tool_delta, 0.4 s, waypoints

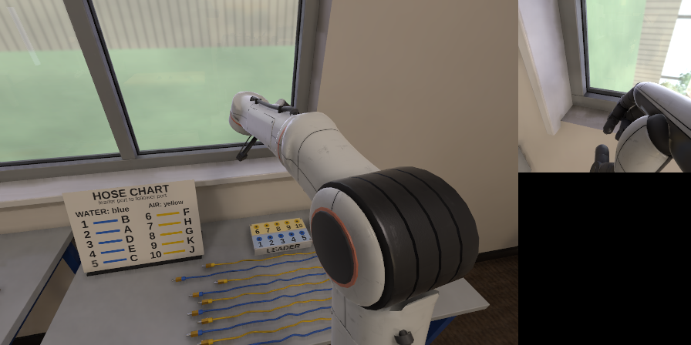R 129 348 721, 79 56 25, -29 -3 96, 9, tips 25 44 155, 25 89 157, 9 62 105, -14 57 94, -30 56 85. Base. Camera 774, 0 56 83, 100 0 0

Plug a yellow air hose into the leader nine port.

R613468478500546478499t500500500i500499500m500501500r500500500l500500500 B500500500
